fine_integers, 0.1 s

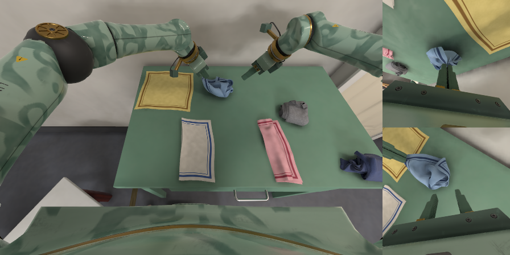R 630 -228 909, 30 34 -89, 73 -69 -2, 43. L 647 -58 888, 21 -49 -85, 91 42 -2, 2. Base. Head 0 60. Camera 155 0 1303, 50 0 -87, 0 -100 0
63020,-22849,90864,-26458,-11346,-6156,4292,64652,-5750,88828,14130,22352,-4286,162,0,0,0,10,10470

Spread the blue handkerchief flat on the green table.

62067,-24476,91339,-25070,-12357,-7059,4292,64440,-6722,92039,14792,21645,-4656,0,1,17,0,11,10464
